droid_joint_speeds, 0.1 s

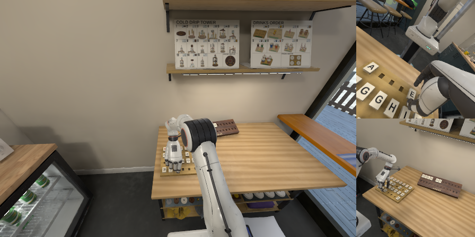R joints -13 45 83 -27 109 155, 536 119 58, -1 -1 -100, -100 0 1, 27, tips 21 33 177, 22 100 178, 9 62 105, -14 57 94, -31 56 84. Torso joints 520. Base. Camera 30 151 805, 82 -6 -57, -7 -100 0

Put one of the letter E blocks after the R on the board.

[-0.01, 0.04, -0.05, 0.00, 0.01, 0.00, 0.82, -0.001, 0.026, 0.000, 0.002, -0.013, 0.001, 0.000, 0.000, 0.000, 0.000, 0.000, 0.000, 0.000, 0.000, 0.000, 0.000, 0.000, 0.000, 0.00]
